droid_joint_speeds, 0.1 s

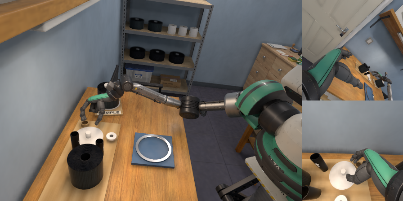R joints 54 37 -10 74 -141 69 -138, 701 -386 78, 29 42 -86, 83 -56 1, 47, tips 15 16 124, 24 78 125, 6 78 125, -10 40 66, -22 39 60. L joints 12 29 46 129 93 -81 64, 418 304 268, 26 -96 -11, -96 -27 10, 96, tips 15 12 123, 21 -106 124, 4 -106 125, -13 -107 122, -28 -104 102. Torso joints 208. Base. Camera 663 275 639, -26 -79 -56, -97 23 12

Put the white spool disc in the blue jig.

[-0.07, -0.12, -0.11, 0.02, -0.14, -0.12, 0.15, 0.52, -0.001, 0.013, 0.000, 0.000, -0.012, 0.001, 0.000, -0.011, 0.000, 0.000, 0.000, 0.000, 0.000, 0.000, 0.000, 0.00, 0.00, 0.00, -0.01, 0.00, 0.00, 0.00, 0.00, 0.000, 0.000, 0.000, 0.000, 0.000, 0.000, 0.000, 0.000, 0.000, 0.000, 0.000, 0.000, 0.000, 0.000, 0.000, 0.000, 0.000, 0.000, 0.00]
